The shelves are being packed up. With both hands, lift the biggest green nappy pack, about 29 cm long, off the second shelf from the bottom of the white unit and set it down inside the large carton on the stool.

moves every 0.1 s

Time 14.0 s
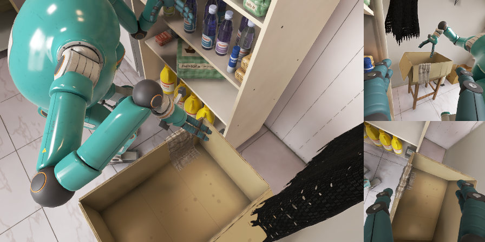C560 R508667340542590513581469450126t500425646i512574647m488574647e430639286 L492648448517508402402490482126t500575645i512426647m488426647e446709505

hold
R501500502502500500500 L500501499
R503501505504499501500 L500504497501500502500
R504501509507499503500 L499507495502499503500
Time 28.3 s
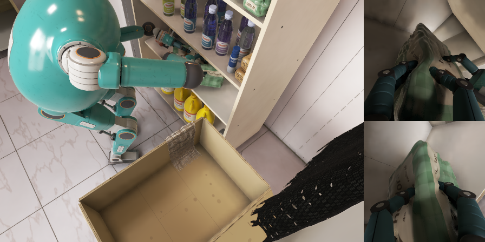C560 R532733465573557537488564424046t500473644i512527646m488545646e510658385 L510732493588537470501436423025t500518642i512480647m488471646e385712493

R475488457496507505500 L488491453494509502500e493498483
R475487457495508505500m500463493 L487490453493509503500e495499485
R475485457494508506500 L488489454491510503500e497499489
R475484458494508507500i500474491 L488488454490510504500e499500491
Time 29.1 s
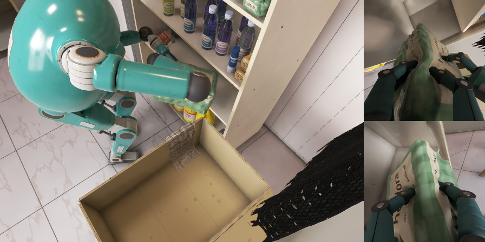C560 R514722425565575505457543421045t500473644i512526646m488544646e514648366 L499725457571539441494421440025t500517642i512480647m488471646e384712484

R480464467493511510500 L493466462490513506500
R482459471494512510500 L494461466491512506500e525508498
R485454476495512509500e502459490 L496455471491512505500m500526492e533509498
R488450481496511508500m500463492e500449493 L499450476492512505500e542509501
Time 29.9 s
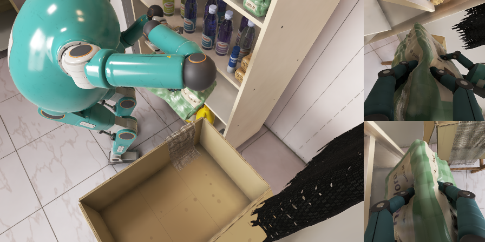C560 R504686404543588478426520436044t500473644i512526646m488544647e512614353 L498690437542539418492411454025t500518642i512480647m488472645e418717487

R498448487501509504500 L503443482497508500500e566491494
R499449486501508503500 L503444480498508499500e567485500
R500451483502507502500 L502445477499507499500t500475488e567478507
R502453480502506502500 L501446474499505499500e565471510
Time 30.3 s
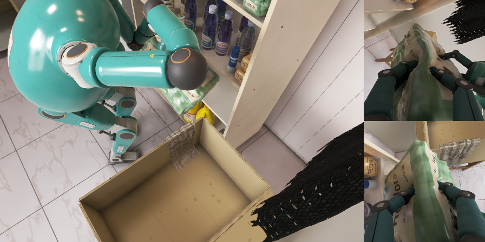C560 R503665397536590476419518444044t500473644i512526646m488543647e503601340 L500668431534540415489412454025t500518643i512480647m488472645e447710490

R503457474503504501500 L500449468499503498500e560468500
R503460469504503500500 L499453463500502497500t500475487e557464495
R504465464504502500500 L498457458501501496500m500526492e549462484
R505469462504501500500 L498461455501500496500e540463471
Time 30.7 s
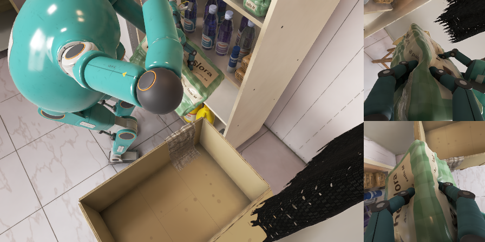C560 R505648383535592481417520447044t500473644i512525646m488543647e489597320 L502650418533544416486414450024t500517643i512480647m488472645e472695489

R505474458503501499500i500475491 L497465452500500496500e531466466
R505478455503501498500 L497470449500500495500e529464475
R506482454503501498500 L498476446500499494500e522467476
R507486453502501497500 L500481445499499493500e513474470
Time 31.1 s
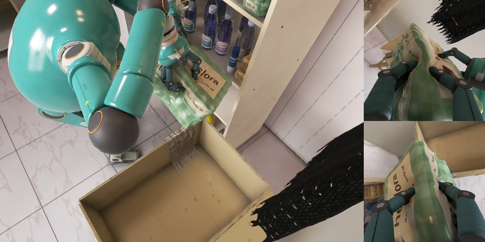C560 R507639364537592487419525447044t500474644i512525646m488543647e467603301 L504639398538546420484418445024t500517643i512480647m488473645e485679478

R508491452500502496500 L501486444497501492500e504484469
R509494451499503495500 L503492444496502491500e499491472
R509498452497505494500m500463492 L505499444495504490500i500531487e494499477
R509502454496506493500 L508505445493505489500
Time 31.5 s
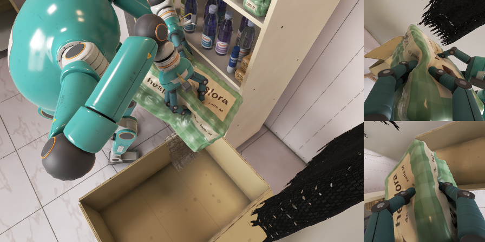C560 R512637342545588486421532448043t500474644i512525646m488544647e446611292 L508637376542542420475420445023t500516643i512480647m488473645e486673467

R510506456494508493500 L511511448490507488500
R511509459492509492500 L512515450489508487500
R511512462491510491500 L513519453488509487500
R511513464490511491500 L514521454487510487500
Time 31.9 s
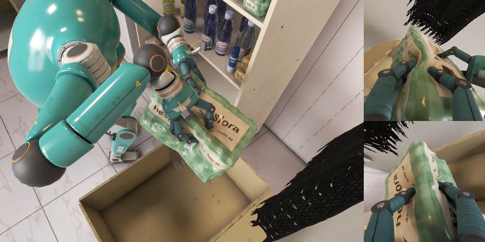C560 R517642322553580473420537453043t500474644i512525646m488544647e431614291 L517645357541527413458421456023t500516643i512480647m488473644e483677464

R511514468490511491500t500527489 L514521456487509488500e487512488
R512514471490509491500 L513521458487508488500m500525493e490506485
R511512476491508492500 L510517464488507489500e497497488
R510509482493507493500 L507512470489506491500
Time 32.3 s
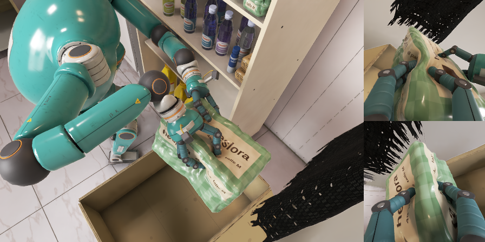C560 R522648307559568455420541456043t500474644i512525646m488544647e426614291 L526656341535509407443423471023t500516643i512480647m488473644e480679460

R508506489495505494500 L504506477491504493500
R506504493497503496500 L500502483493503495500
R504501498 L495497488495502496500
R502498503500502499500
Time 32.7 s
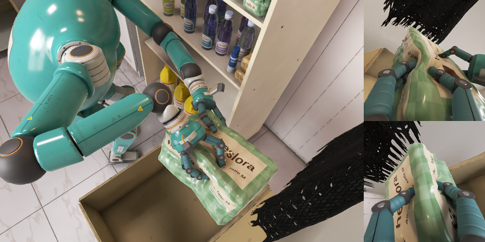C560 R524651302561561450421543456043t500475644i512525646m488544647e425613292 L530661336533501406438425477023t500516643i512480647m488473644e482675458

hold
hold
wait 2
R502498505 L491492495
R502502505502503501500 L492495496499503500500
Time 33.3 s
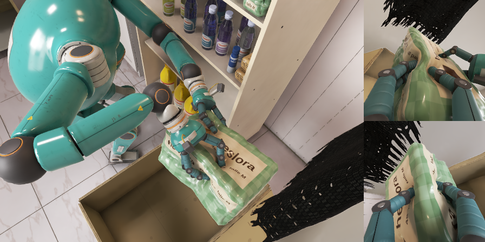C560 R524651302561561449421543456042t500475643i512525646m488544647e425613292 L530661336533502406438425477023t500516643i512480647m488473644e481676458

R501507506503504502500t500526489e513502498 L492498497501504501500
R500514507503505503500 L492503498503506502500
R499520508504505502500 L491508498506508502500
R497528507504505501500m500462491 L490513498509508501500t500476487
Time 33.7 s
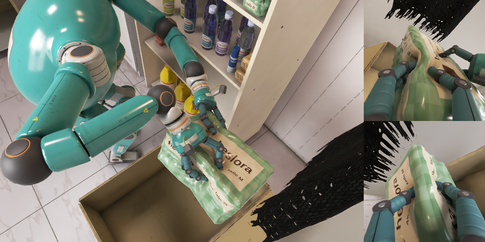C560 R524657302557565449418541461040t500477643i512524646m488544647e428613291 L530666337528511405440424474022t500516643i512480647m488473644e487669461

R496534506504505499500i500475490 L489519497510508500500
R494539504504505496500e508501499 L486523494511508498500
R493542502505504493500e504502499 L485524492511507495500m500526493
R493542500506504491500e503501499 L483525489512506494500
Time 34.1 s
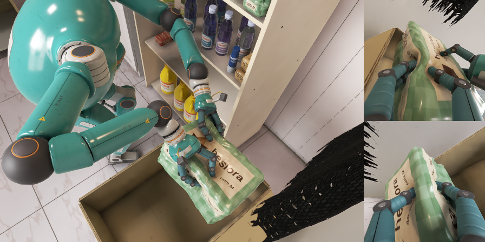C560 R520677302559564450419549468037t500479642i512524646m488543647e428612291 L528680337520532407436433463022t500515643i512480647m488473645e491659460

R493541499507503492500t500523490e505501500 L482524488512505494500
R496538499507502494500m500463491e509502499 L482522488512503496500i500532486m500527491
R497535500508502495500i500475490e510502498 L483518488511503497500
R498531501508502496500e512503498 L484516489510503498500
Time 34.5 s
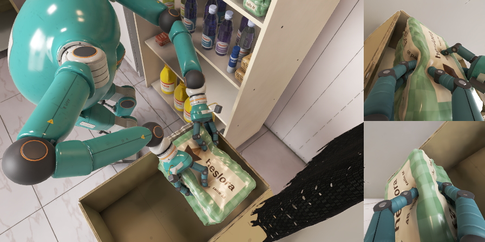C560 R518692300563564456423558473036t500480642i512524646m488542647e429613291 L526690335520547414433443453022t500515643i512479647m488473646e490657455

R499527501507502497500e516501499 L485515489509502498500
R501523501507502497500e520499500 L486512489508502499500
R501522501507502498500e521498500 L486510490507502500500
R502519503506502499500e523498500 L486509490507503500500t500476487
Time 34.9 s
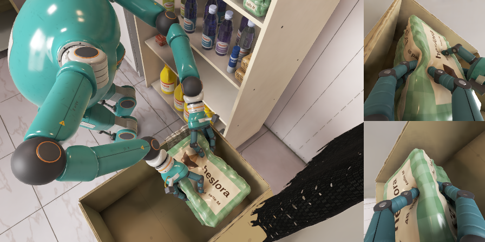C560 R516704298565566463425563479035t500481641i512524646m488542647e434612291 L524697333521558422433451445022t500515643i512482647m488472646e487655449

R502517503506503499500m500463491e522500500 L487509490507503500500
R503514503505503499500e519501500 L488506491505503500500m500529490
R503510503504502499500e514500500 L487505492504502501500
R503504504i500474490 L488502494502502501500
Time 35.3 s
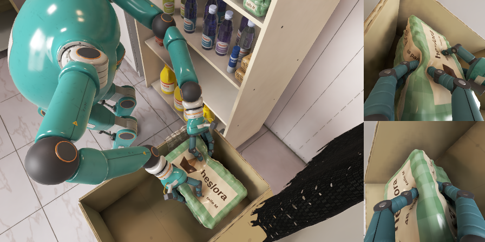C560 R516712298565568468425564485035t500481641i512524646m488542646e440612291 L523702331521566428433456440020t500514643i512483646m488472647e484653443

hold
Li500528488
hold
Rt500522491
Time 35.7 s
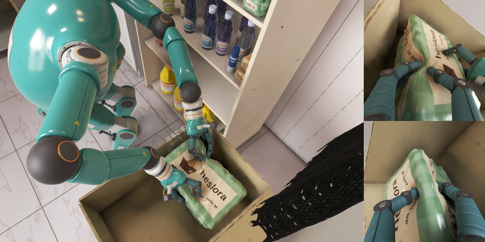C560 R515713297565568468425564485035t500481641i512524647m488542646e440612291 L523703331521567429433457440018t500514642i512486645m488472647e484653442

L489496494
hold
Li500526489
Rm500463491 Lm500529489
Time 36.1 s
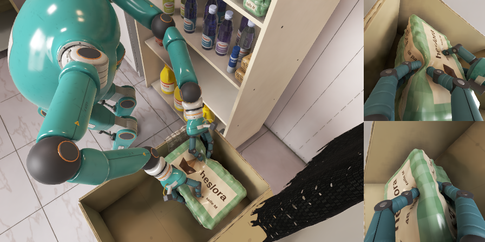C560 R515713297566568468425564484034t500482642i512524647m488542646e440612291 L523703332521567429433457440016t500512642i512486645m488472647e484653442

Lt500479488m500530489
Li500527489
hold
Lm500528490
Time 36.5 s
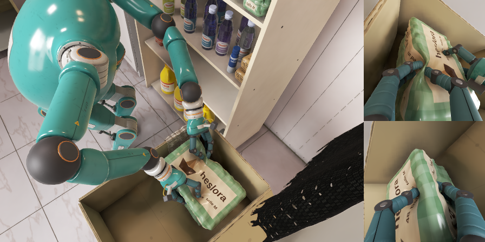C560 R515713297565568468425564484034t500482642i512524647m488542646e440612291 L523702332521567429432457440008t500507640i512489645m488475646e484653442

Lt500483490i500525488
Rt500521490
Lm500529489
hold
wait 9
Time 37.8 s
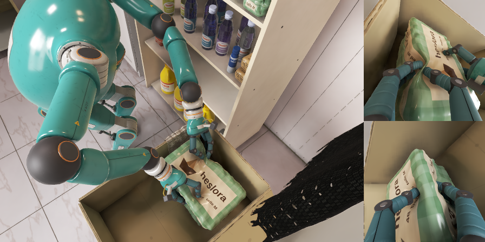C560 R515713297565568467425564484034t500482642i512523647m488542646e441612291 L523702332522567429432458440007t500506639i512489646m488474647e484653442

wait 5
Rm500463491
hold
hold
R507498508499502502500 Lt500486492i500523489m500527490
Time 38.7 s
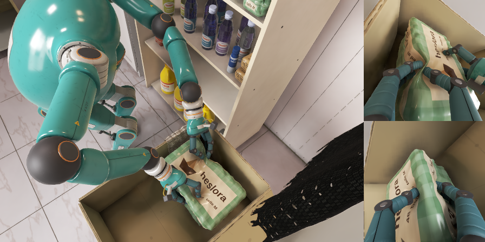C560 R515713297565568467425564484033t500482642i512523647m488541647e441612291 L523702332522567429432458440007t500506639i512489646m488474647e484653442

R509501510496502505500 L488498493t500501500i500507496m500515495
R511503512494502507500m500463491 L489499493t500520505i500487500m500500499
R511505513494502508500i500474489 Lt500527505i500480500m500494499
R511506513493502509500 L488498492t500527504i500482499
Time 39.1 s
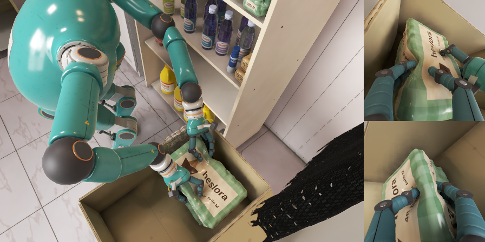C560 R517716299558572461419554478032t500482641i512523646m488539647e451615292 L523703332521567429432458440049t500527645i512466647m488455647e484653442

R511507513492503510500 Lt500514502i500492499
R512508512493503510500 L490499493t500504501m500517499
R512508512493502509500t500521491i500474490 Li500506499m500523498
R510507510494502508500t500521491m500466491 Lt500499500i500509500m500529498
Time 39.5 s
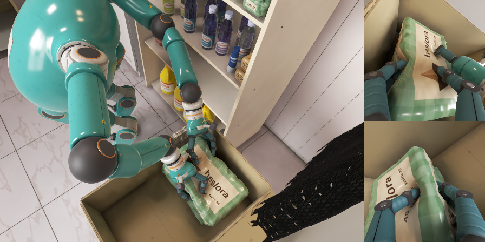C560 R520718302550573454414543474030t500483641i512523646m488537647e459617294 L523704332521567429432458440067t500535646i512456646m488446647e484654442

R509505509496502506500 Li500512500m500533497
Rt500521491i500473489m500468491 L488496492i500513500m500537496
Li500514500m500540495
Rt500522491i500473489 Li500515499m500542493
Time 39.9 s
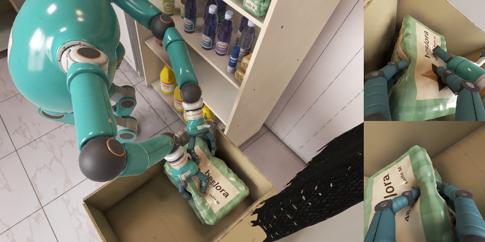C560 R520719302548573451412539472027t500483641i512522646m488532646e462618295 L523704332521567429432458440062t500534646i512460647m488450647e484654442

R506502507 Li500514499m500543491
Rm500470491 Lt500510500i500503500m500534493
R506502508 Lt500518500i500490501m500524496
R500500500500500500500 L500500500500500500500t500525500i500477501m500514500
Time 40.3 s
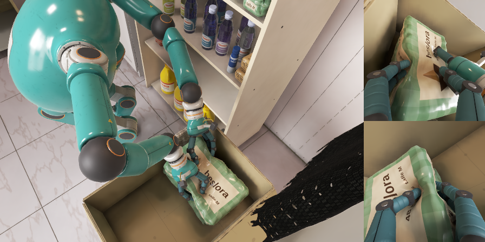C560 R520719302548573451412539472025t500485640i512522646m488532646e462618295 L524704332522567429432458440069t500543646i512460647m488453647e484654442

Ri500473489 Lt500528499i500471499m500505503
Ri500473489 Lt500522500i500468497m500501506
Ri500473489 Li500482499m500499505
Rt500522490m500471491 Lt500512498m500497503
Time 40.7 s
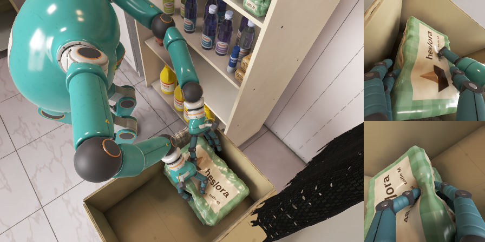C560 R520719301551572453414542471025t500484641i512521646m488531646e460618294 L525705334523568430432459439112t500562649i512425646m488441651e484654443

Rm500470491 Lt500517495m500496501
Lt500520493m500494499
Ri500473488 Lt500520492i500501500m500494498
Rm500469489 Lt500520492m500493498
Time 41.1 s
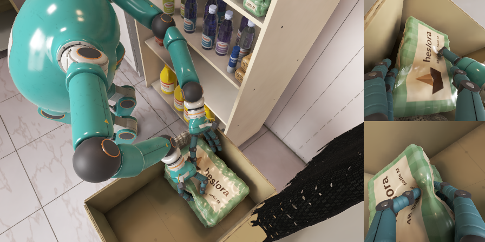C560 R520719301551573454414542471024t500485641i512520647m488531647e459618294 L525705334523568430432459439117t500564649i512426647m488434651e484654443

Lt500520492m500492497
Lt500519492m500494497
Lt500519492
Rt500521491 Lt500520491
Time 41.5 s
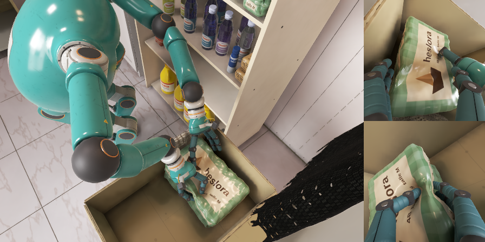C560 R520719301551573454414542471022t500485640i512520647m488530647e459617294 L525705334523568430432460439122t500566648i512426647m488427648e484654443

hold
Lt500519492
hold
Lt500518493
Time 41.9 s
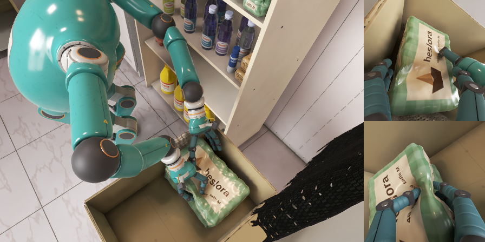C560 R520719301551573454414542471023t500485641i512520647m488530647e459617294 L526705334523568430432460439124t500567647i512426647m488426647e484654443

hold
Lt500518494
hold
hold
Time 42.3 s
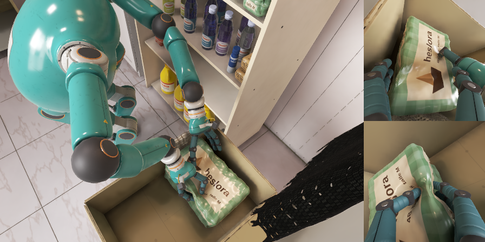C560 R520719301551573455414542471023t500485641i512520647m488530647e459617294 L526705334523568430432460439124t500567648i512426647m488426647e484654443

R501501501t500516495i500479492m500475493 L492496495t500505497i500505500m500505500
R500500500t500488509i500507504m500501503 L492494496t500503497
R499499499t500452509i500541504m500527503 L494493498i500504500
R498499497t500445502i500550498m500535498 L496493500t500504498
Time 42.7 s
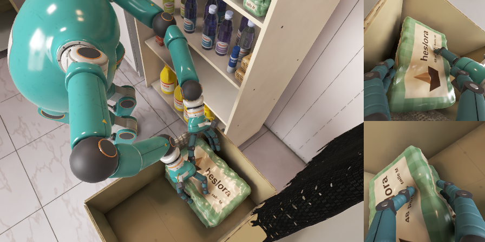C560 R519718301550573453414541471067t500461651i512543653m488547651e458617294 L524703334522567429432459439117t500565647i512432647m488431647e485653444

R497498495t500450494i500543494m500538493 L495492500498501501500t500497501i500506502m500505502
R495494494498501502500t500463488i500521494m500523494 L494490499497501501500t500503499i500501500m500501500
R488487492498500501500t500485494m500509497 L492484499496501500500i500499499
R483480489498499500500t500500501m500501500 L488477498496502499500
